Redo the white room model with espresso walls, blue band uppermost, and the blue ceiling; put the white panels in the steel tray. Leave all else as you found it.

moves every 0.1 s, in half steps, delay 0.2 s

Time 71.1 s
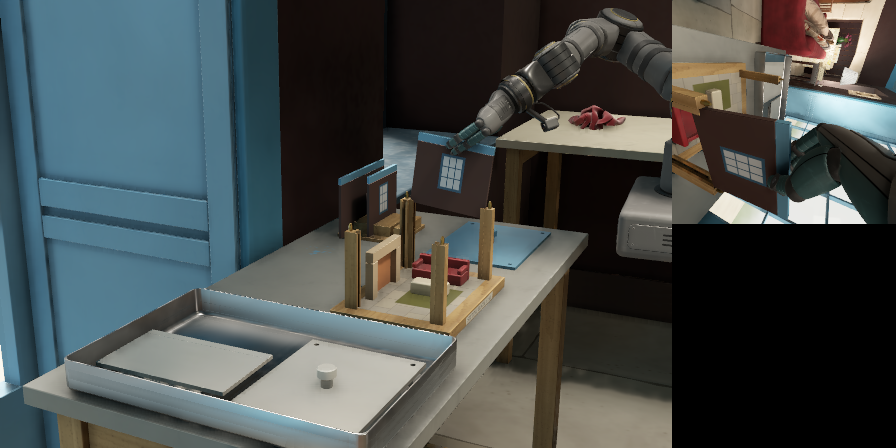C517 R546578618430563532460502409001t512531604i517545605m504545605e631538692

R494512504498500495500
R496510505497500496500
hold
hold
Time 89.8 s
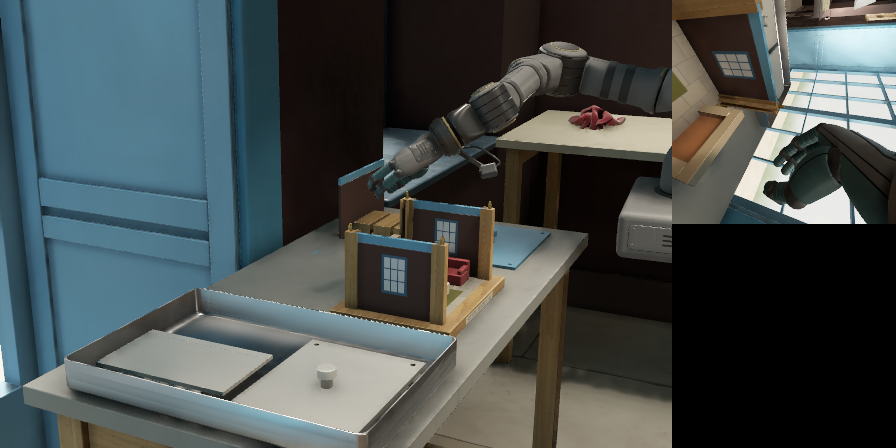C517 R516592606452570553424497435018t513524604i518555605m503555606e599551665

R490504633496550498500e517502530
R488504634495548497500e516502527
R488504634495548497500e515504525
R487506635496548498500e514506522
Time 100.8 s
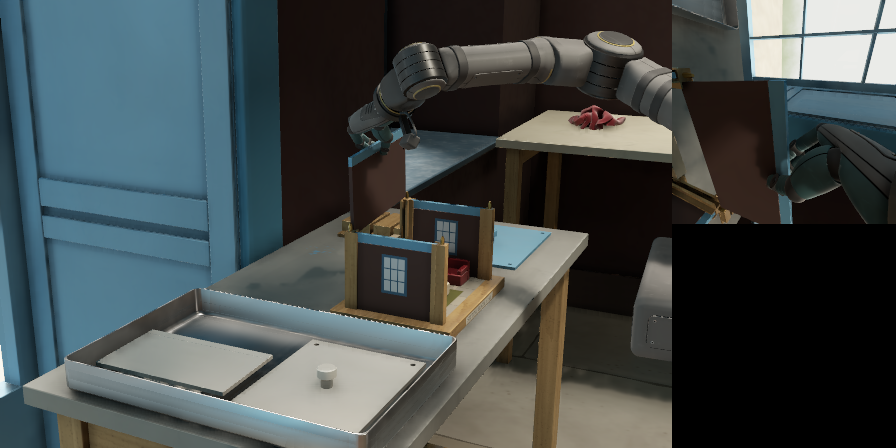C517 R512575602527571565408500539002t513531604i518546605m504545606e598541591

R501514503497500501500
R503514504
R503514504496500503500
R502512505496500503500
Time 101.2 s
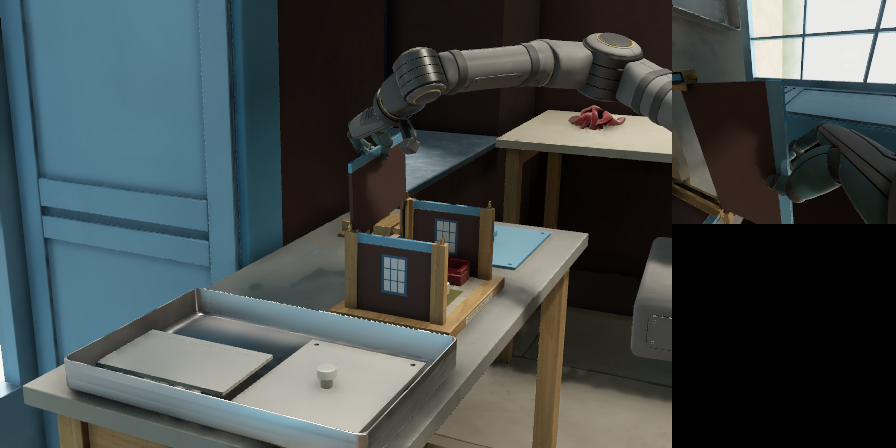C517 R512577602527572564408500539002t513531604i518546605m504545606e598542591

R504512506496500503500
Re504510506
R503506504
hold
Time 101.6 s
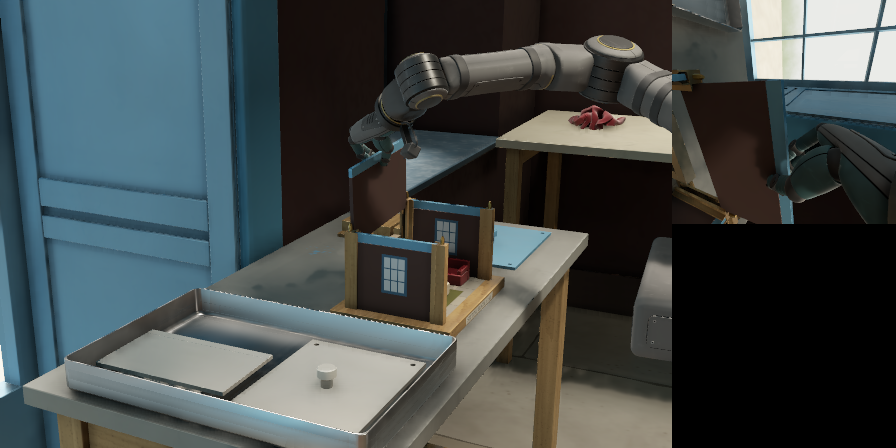C517 R513580603526573563408499539002t513531604i518546605m504545606e599543592

R500500500
hold
hold
hold
R502502501
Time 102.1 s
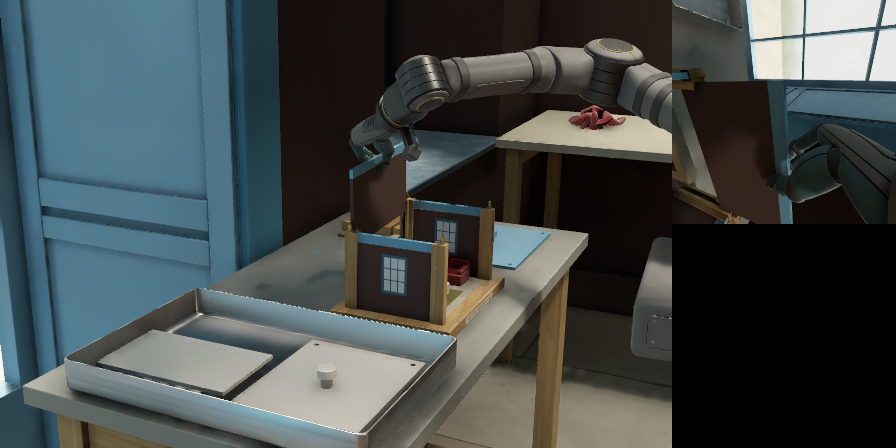C517 R513581603526574563408499539002t513531604i518546605m504545606e600544593

R503516504495500502500
R504534506492500503500
R504554506492500503500
R503566504e504530511
R502578501e498540510
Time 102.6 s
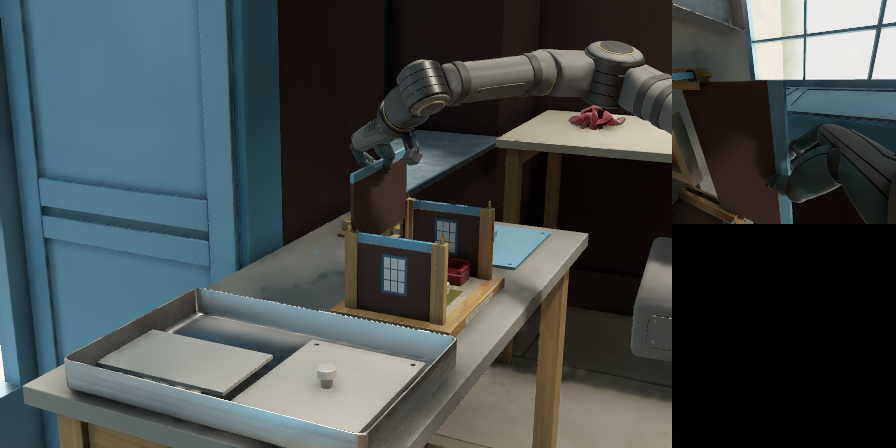C517 R513584603525575561408499539002t513531604i518546605m504545606e600545593

R502582501499500502500
R500576500
R500564500
R500550500
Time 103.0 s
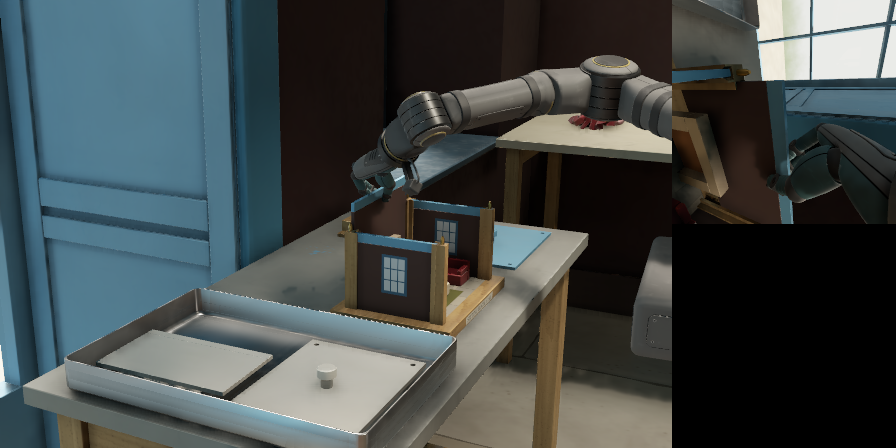C517 R514596604524576560408499539002t513531604i518546605m504545606e600550595

R502540501t500507498i500496499
R502526501t500502499i500498499m500499499
Rt500499500i500501500m500501500
Rt500499500m500502500
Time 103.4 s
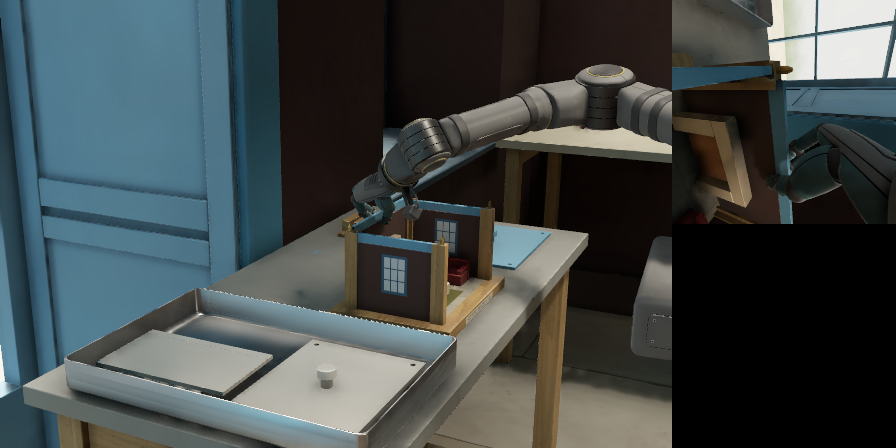C517 R514605604524576560408499539002t513531604i518546605m504545606e600554595

Rt500498500i500502500m500502500
Rt500498500i500503500m500503500
Rt500494500i500507500m500507500
Rt500495500m500507500
Rt500497500
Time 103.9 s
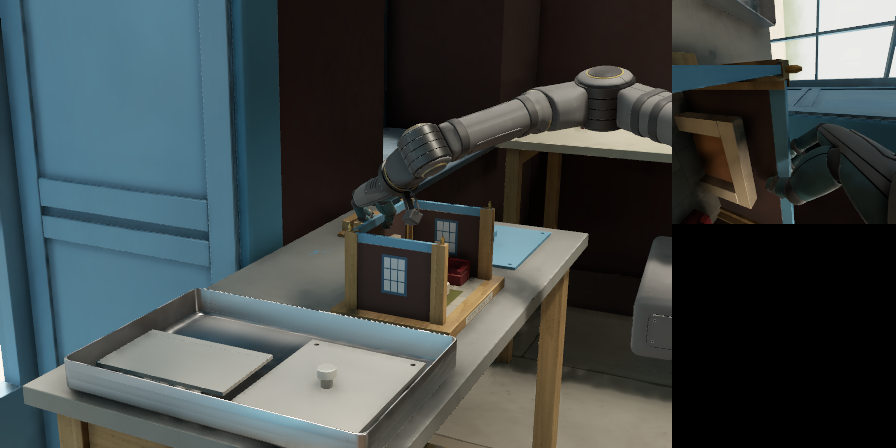C517 R514606604524577560408499539007t513528604i518548605m504548605e599554595

R500496500
R500480500
R501458503t500498500i500503500m500503500e506486501
R507430508t500492500i500508500m500508500e518474504
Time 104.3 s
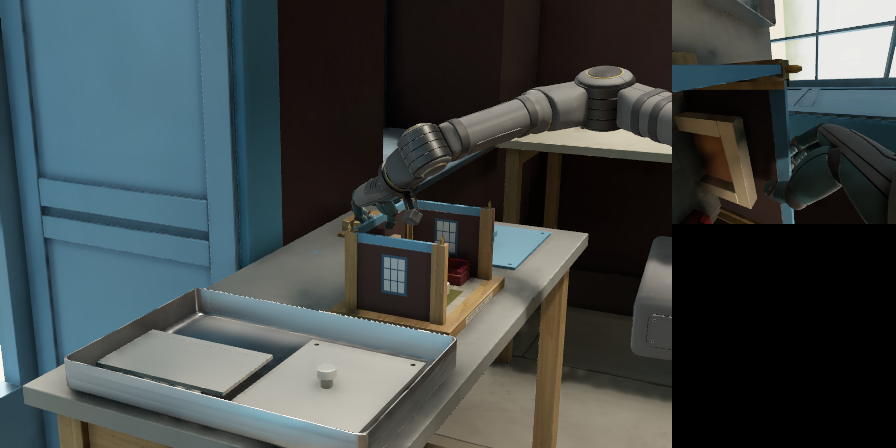C517 R514606604524577560408499539018t513524604i518554605m504554605e599554595

R520414518497500501500t500490500i500510500m500510500e531468510
R547422540492502503500e564468524
R574444564487502505500t500495500e594482536
R595468580483504508500e619492539
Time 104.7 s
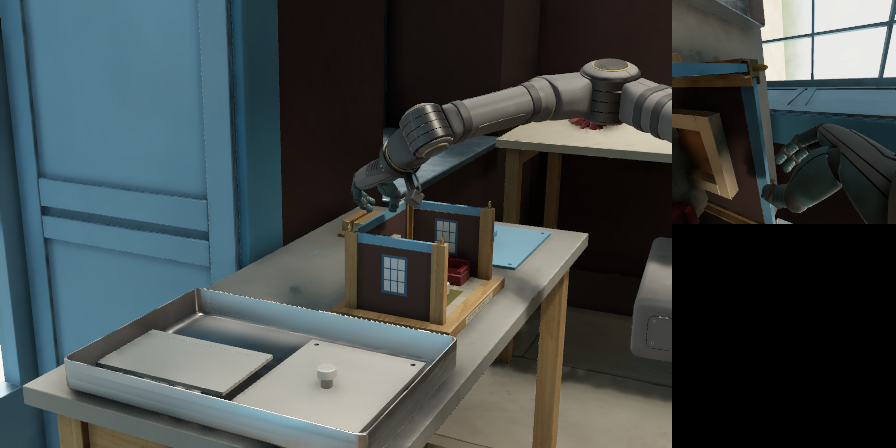C517 R515597605524577559408499539030t513518604i518561605m504561605e602551596

R604480589483504508500e628502534
R606488590482504509500e630508524
R606492590482504509500e628514514
R605498592480504508500e622518505
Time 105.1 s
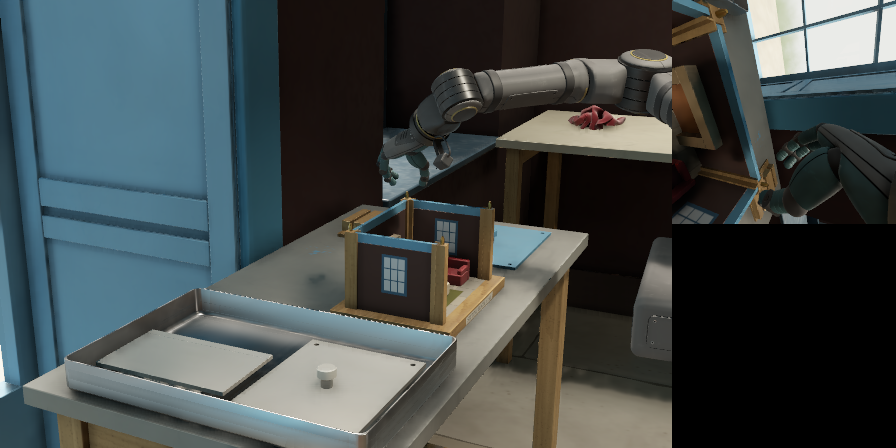C517 R526590614522581554408499540038t513514604i518565605m504565605e619549601

R601506595480504508500e612526498
R596522596480504508500e601538493
R588538599480506508500e582542490
R577558599480506508500e562546490
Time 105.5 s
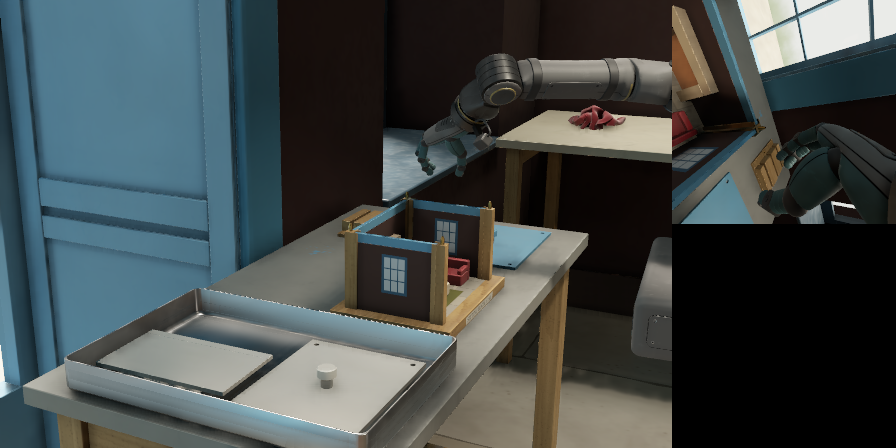C517 R543589628519587545409498542039t513514604i518565605m504565605e639551603

R565572597480504508500e546550491
R557584594483504508500e531554495
R551588593483504508500e518554495
R547590589483504508500e509554495
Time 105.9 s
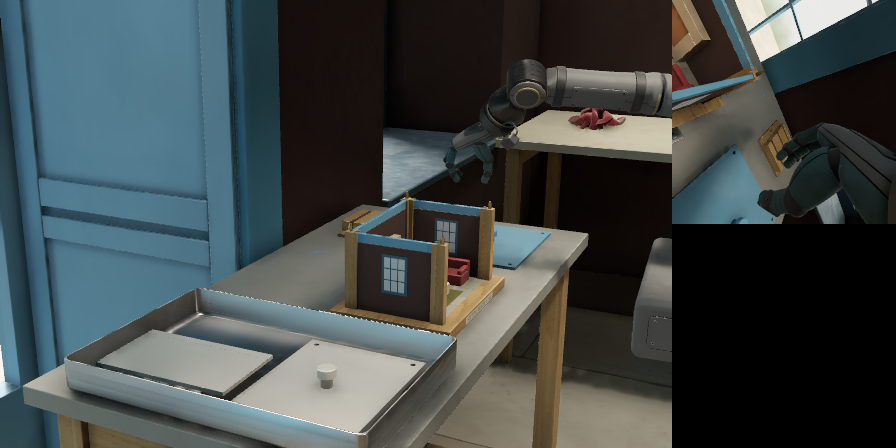C517 R558598646515593533410499545039t513514604i518565605m504565605e651559602

R543586582483504508500e496550498
R536574568486504507500e495542497
R528556553491502505500e488532501
R516534532
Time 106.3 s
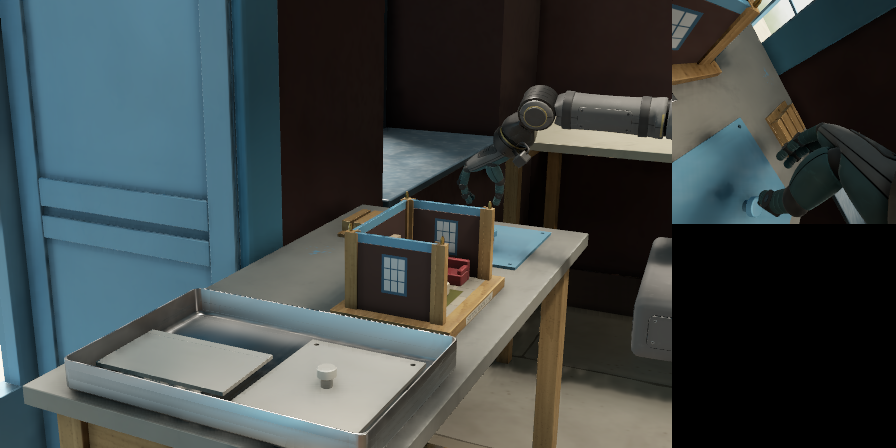C517 R566612660512597523411500546039t513514604i518565605m504565605e653567601

R508516517
hold
hold
hold
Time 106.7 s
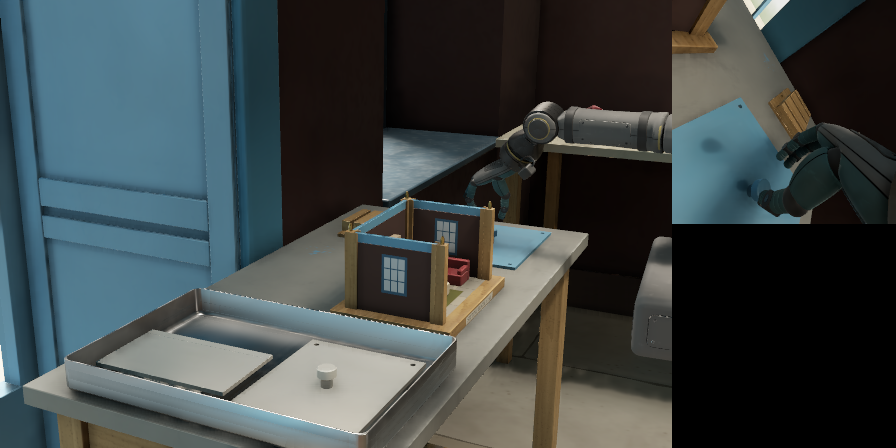C517 R570619667510598519412500547039t513514604i518565605m504565605e652572601

hold
hold
R498500499
R496500498
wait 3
R503514508
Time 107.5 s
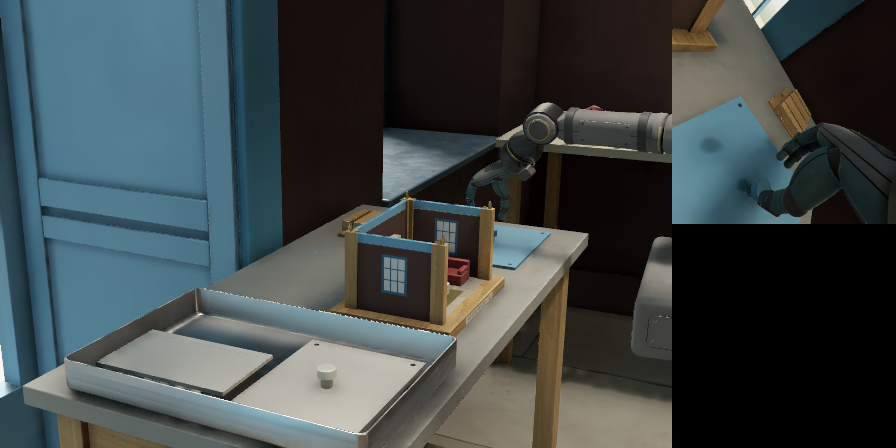C517 R570620667510598519412500547039t513514604i518565605m504565605e652572601

R508532517
R511546523
R512548521
R508544515498500499500
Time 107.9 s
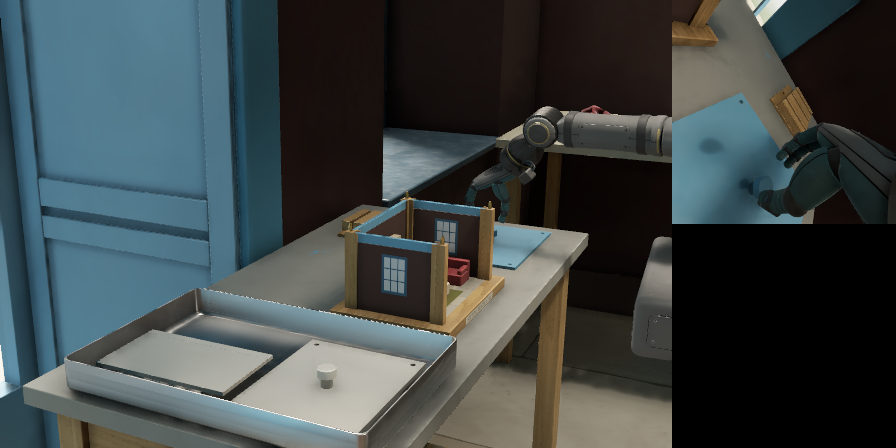C517 R570623669510598519412500547039t513514604i518565605m504565605e651572601

R505536509
R501524503
R499512502
hold
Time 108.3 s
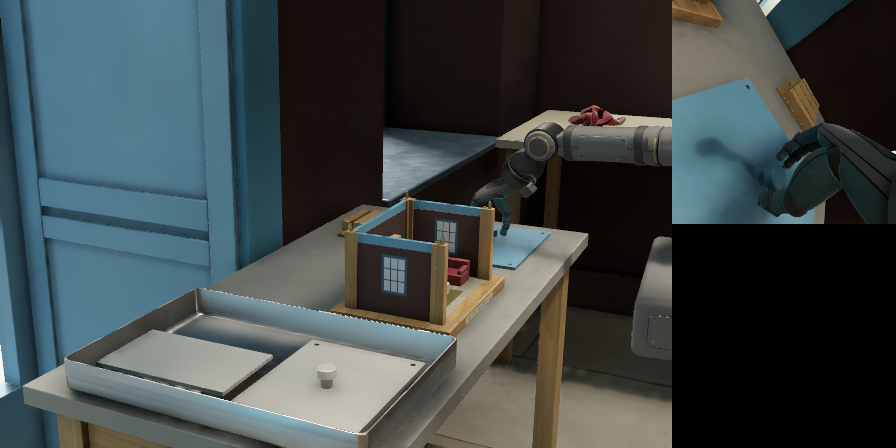C517 R572630671510598518412500547039t513514604i518565605m504565605e650575601

Rt500503500i500497500m500497500
R500500500t500505500i500495500m500495500
Rt500505500i500495500m500495500
Rt500504500i500495500m500495500
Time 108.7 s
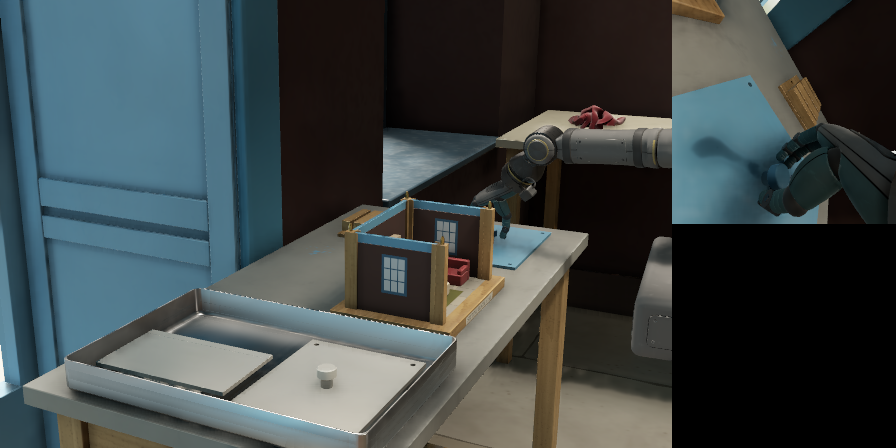C517 R572631671510598518412500547036t513515604i518563605m504564605e649576601

Rt500504500i500495500m500495500
Rt500504500i500495500m500495500
Rt500504500i500494500m500494500
Rt500504500i500494500m500499500
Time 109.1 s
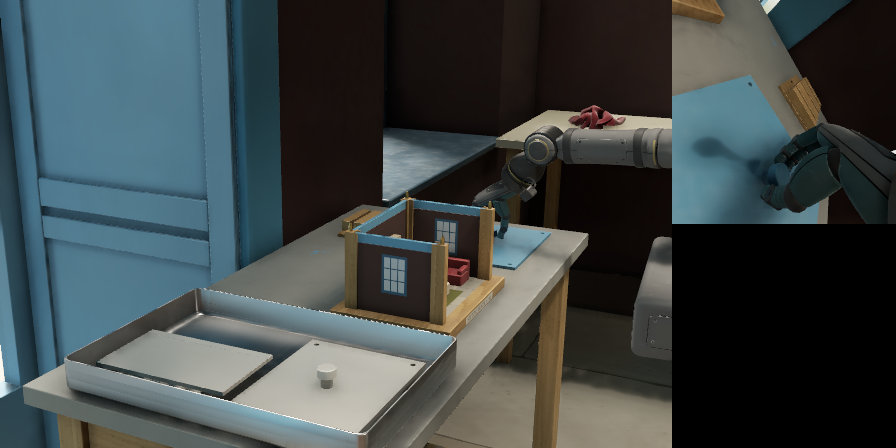C517 R572631671510598518412500547026t513519604i518558605m504558606e649576601

Rt500502499i500498499m500499499
Rt501508498i499495498m500497498
Rt501511497i499493497m500495498
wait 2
R498496499
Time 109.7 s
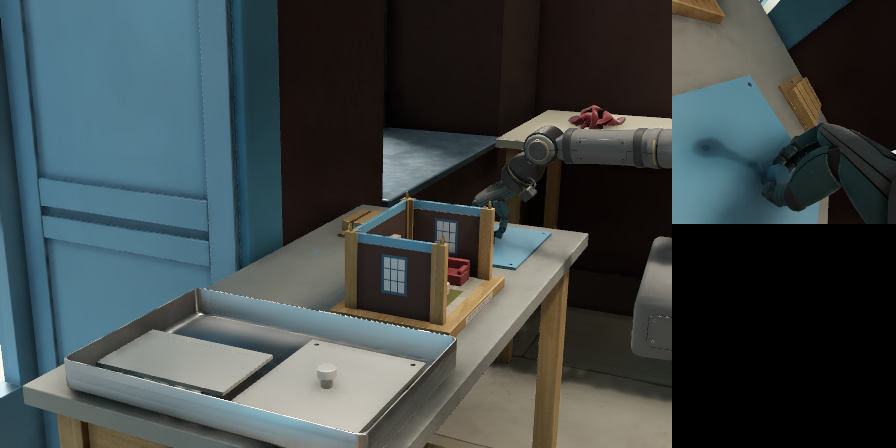C517 R572631671510598518412500547019t513522604i518553605m503554605e649576601

R498494499t501511497e501506498
R498490499
R500486500
R500480500
R500474500
R498460499
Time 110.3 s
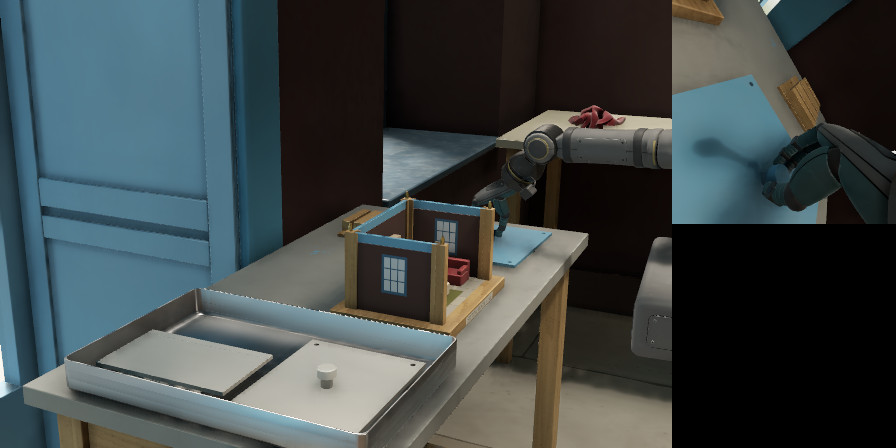C517 R572630671510598518412500547019t513522604i518554605m503554605e649576601

R498452499t500512497i500492498
R498460499t500514496i499491497m500495498
Rt500515496i499490497
R500490500t501515496
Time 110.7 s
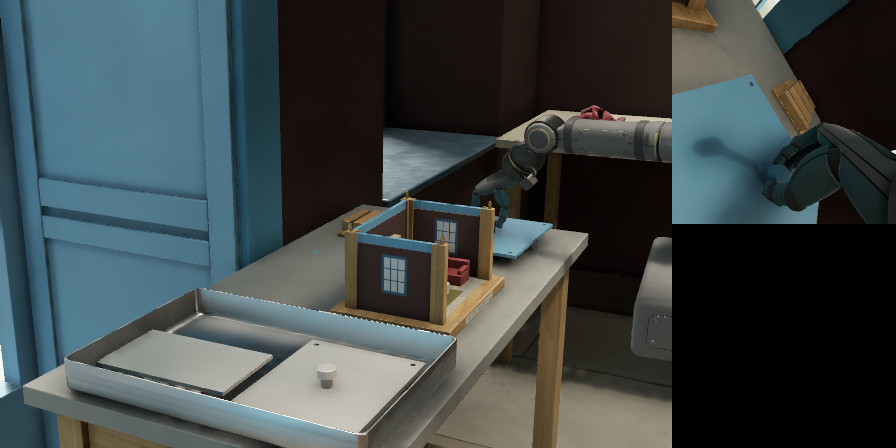C517 R572624671510598518412500547019t513523604i518554605m503555605e650573601

Rm501494498
hold
hold
R496474494
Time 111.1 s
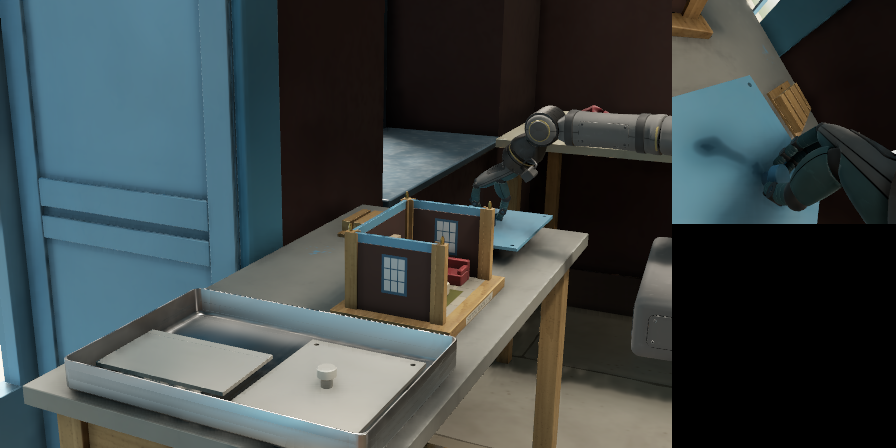C517 R572622671510598518412500547019t512523604i517553605m503555605e650572601

R493446488e507484499
R489410481
R485386475
R485370471e503444504
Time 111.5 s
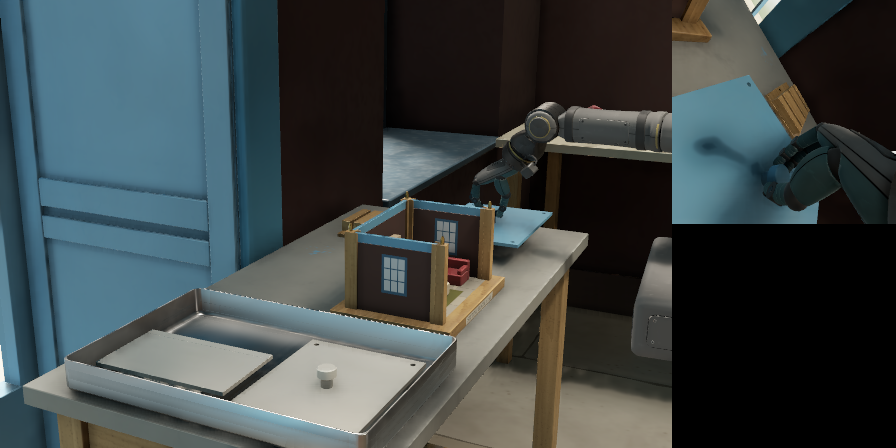C517 R572620671510598518412500547019t512523604i517553605m504555605e651571601

R480366464
R470378446
R458398425
R445432401e500458496
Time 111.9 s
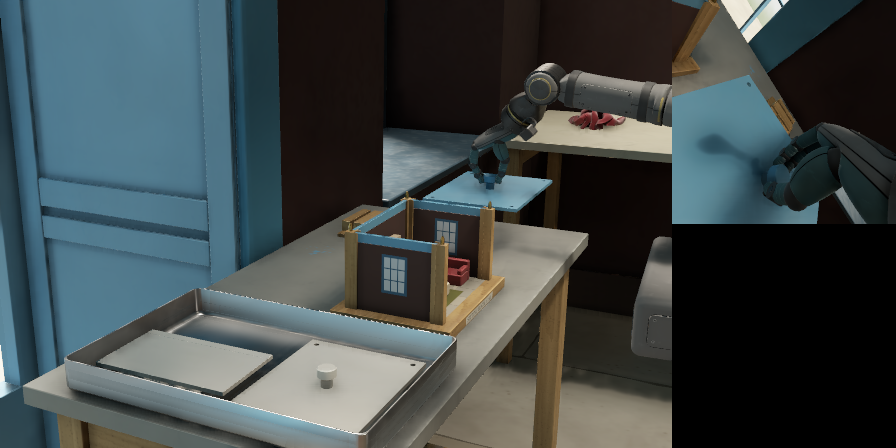C517 R569602667510598518412500547019t512523604i517553605m504555605e651562602

R438464384e494476499
R433486375
R431494374
R431498374e474478503
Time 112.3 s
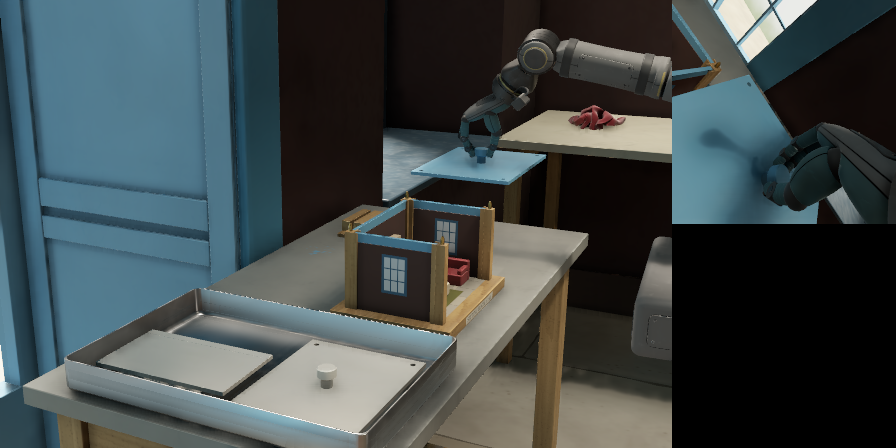C517 R561586652510598518412500547019t512523604i517553605m504555605e651555601

R432500373e460480505
R432500373e448482506
R430500372e442480506
R431500374e432476503
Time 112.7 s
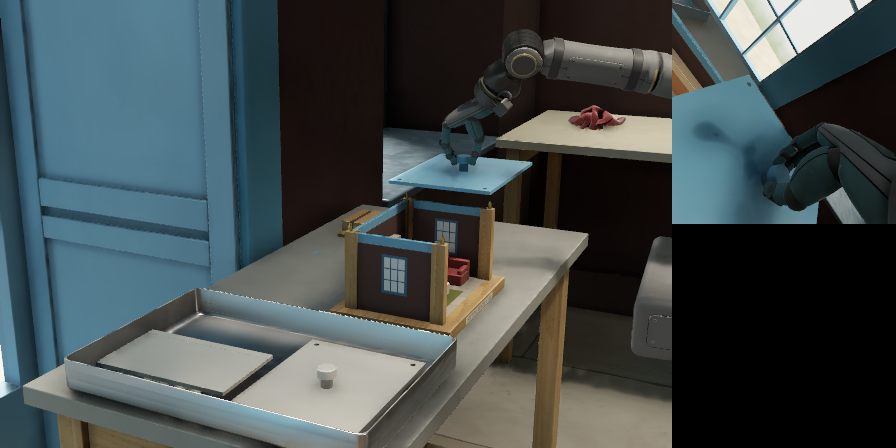C517 R550586632510598518412500547019t512523604i517553605m504555605e646551602

R431500374e427476501
R435500381e419480497
R440502389e423484494
R454512414
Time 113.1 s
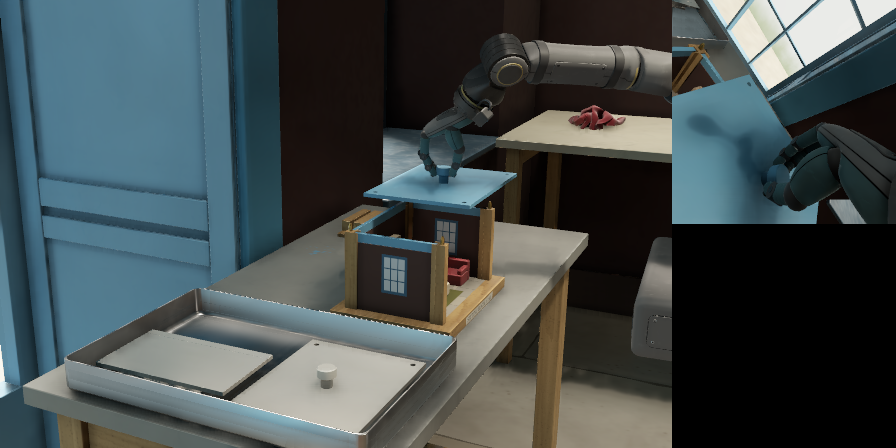C517 R539586611510598518412500547019t512523604i517553605m504555605e636548603

R469522443499498502500
R485520471
R494512488
hold
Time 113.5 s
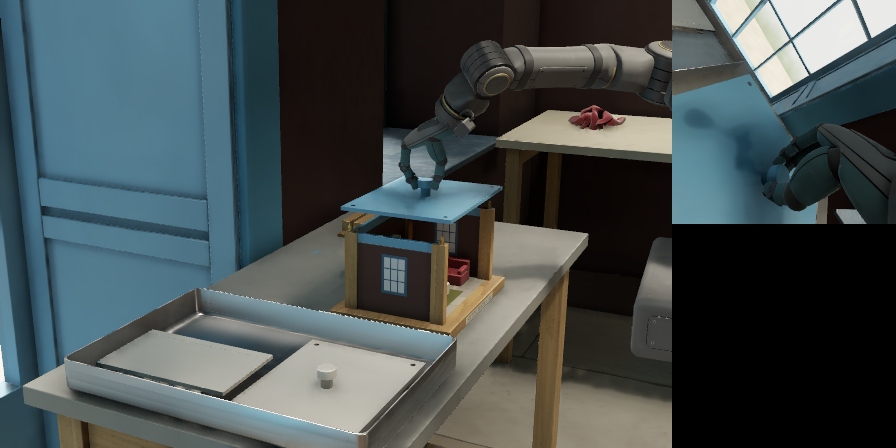C517 R530588596510598518412500547019t512523604i517553605m504555605e625546602

hold
hold
hold
hold
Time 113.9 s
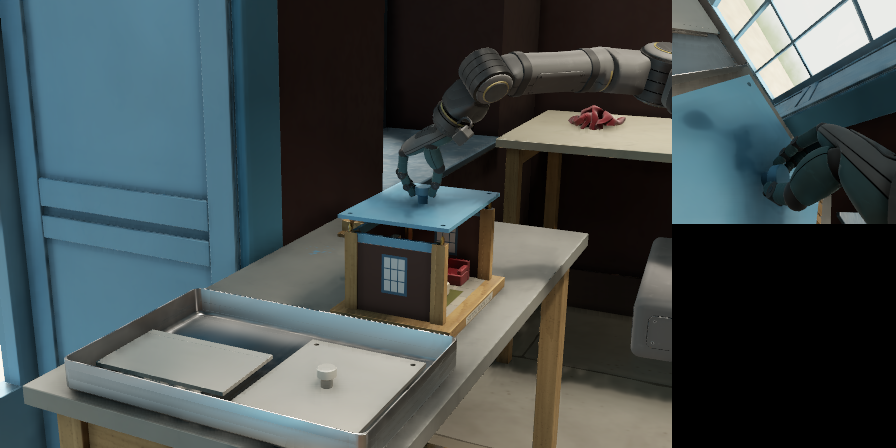C517 R530590594509598518412500547019t512523604i517553605m504555605e624546602

R501498503
hold
hold
hold
R500500500
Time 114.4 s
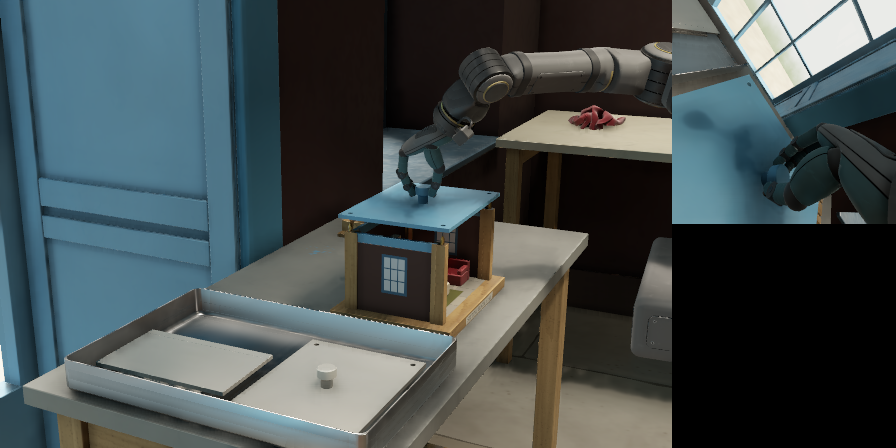C517 R530590594509598518412500547019t512523604i517553605m504555605e624546602

R500504500503502499500
R500508500
R500512500504502497500
R500514500
R500514500
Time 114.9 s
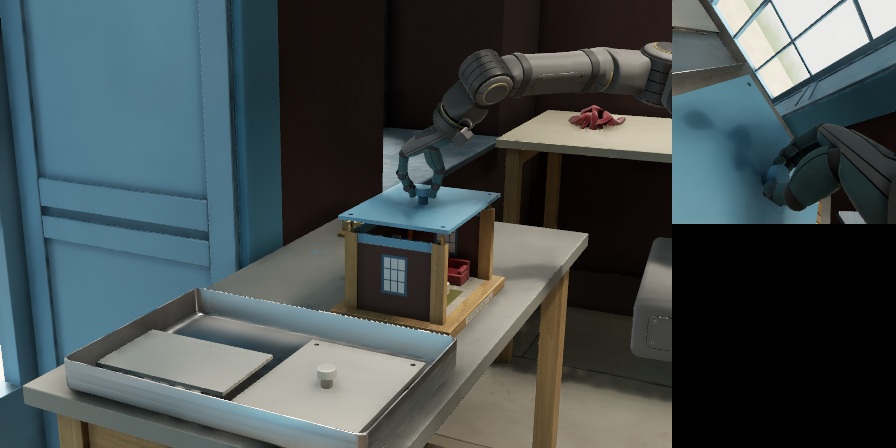C517 R530590594509598518412500547019t512523604i517553605m504555605e624546602

R500514500
R502514501
R500514500
R500512500
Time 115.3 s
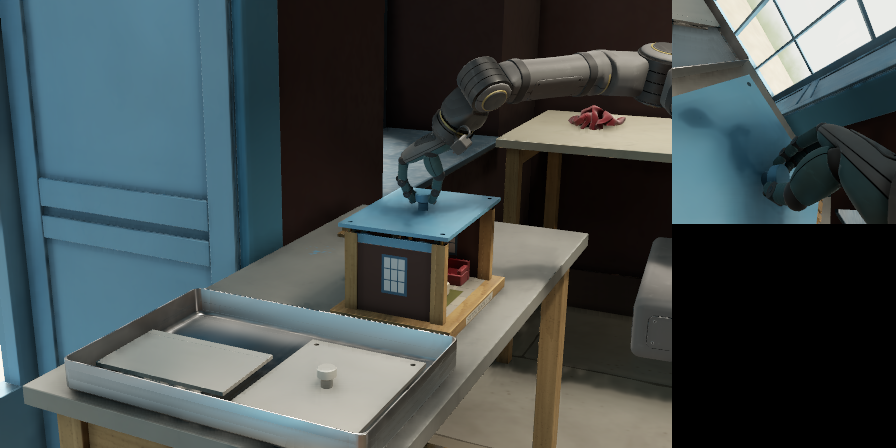C517 R530592594511598519412500548019t512523604i517553605m504555605e623546602

R500510500
hold
hold
Rt502514496i500491497m500495498
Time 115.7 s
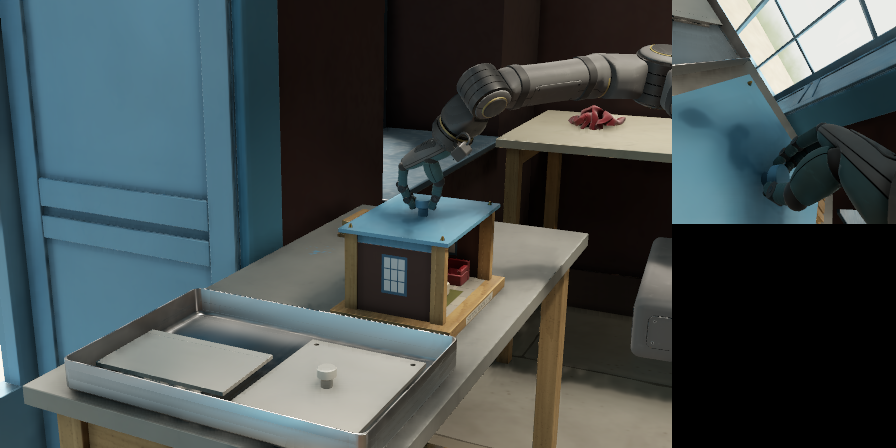C517 R530595595511598519412500548019t512523604i517553605m504554605e623547602

Rt501506498i500496499m500498499
Rt500499500i500501500m500501500
Rt500499500
Rt500498500i500502500m500502500
Rt500498500i500502500m500502500
Rt500496500i500504500m500504500
Rt500495500i500506500m500506500
R500500500t500497500
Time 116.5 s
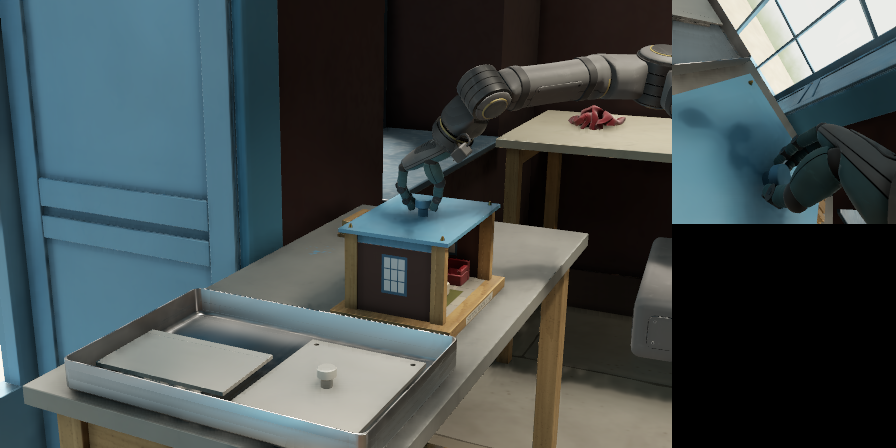C517 R530595594511598519412500548023t512521604i518556605m503557605e623547602

hold
hold
R500484500t501494500i500506500m500506500e500500500
R498462499t501488500i500512500m500511500e501490498
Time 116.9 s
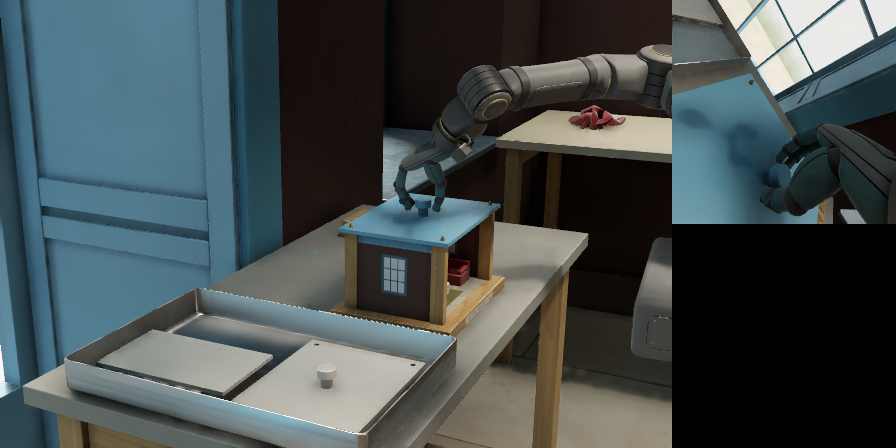C517 R530596594511598519412500548033t512516604i518562605m503563605e623547602

R494446493506502496500t500487500i500513500m500512500e486480493
R489442481517502492500
R482444472527500486500
R479444461535500481500i500501500m500501500
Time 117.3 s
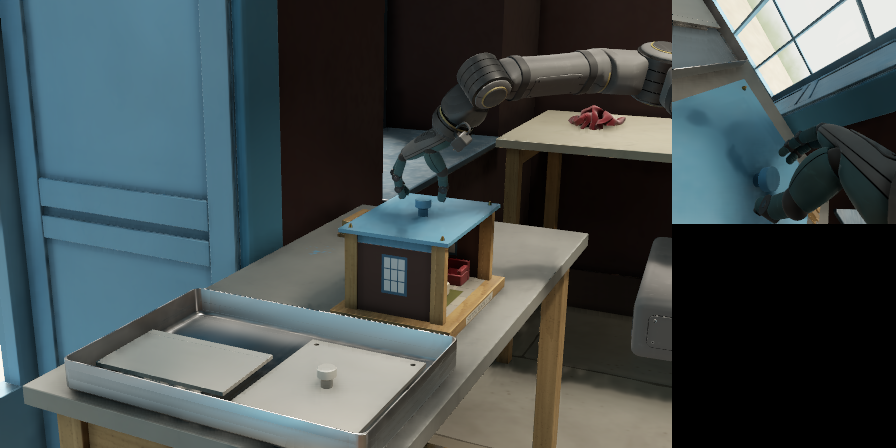C517 R530590594512597521412500548056t513505604i518574605m503574605e623546602

R478442458539500479500
R477442456542500478500
R476442458542500478500
R478446458539500479500e429462440
